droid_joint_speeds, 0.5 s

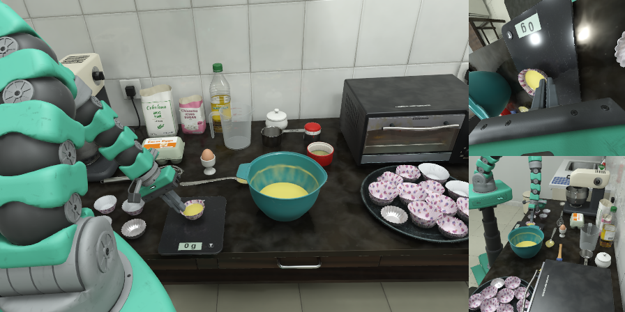R joints -48 16 -22 33 22 4 14, 355 222 60, 33 -36 -87, -60 63 -49, 2. Torso joints 428. Camera 18 -420 698, 54 63 -56, 73 -68 -6

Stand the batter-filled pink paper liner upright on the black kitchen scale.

[0.00, 0.01, -0.01, 0.00, 0.01, 0.00, 0.01, 0.83, 0.000]
